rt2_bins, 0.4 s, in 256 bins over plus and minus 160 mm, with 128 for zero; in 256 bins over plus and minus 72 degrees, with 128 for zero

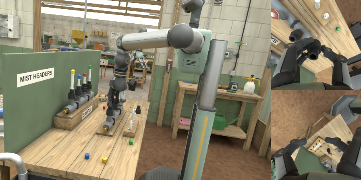R 436 -400 283, 1 0 -100, -78 62 0, 47, tips 0 -33 129, 23 103 129, 0 31 130, -23 103 129. L 424 436 173, 3 -2 -100, -69 72 -3, 31, tips 0 21 144, 23 -15 145, 0 -27 147, -23 -14 145. Base. Camera 238 1387 483, 10 -97 -22, -98 -13 12

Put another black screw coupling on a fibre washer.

0 128 128 128 128 128 128 160 128 128 128 128 128 128 128 128 128 128 128 128 148 57 141 127 128 156 222 128 131 129 128 126 128 128 127 129 128 126 128 128 128 128
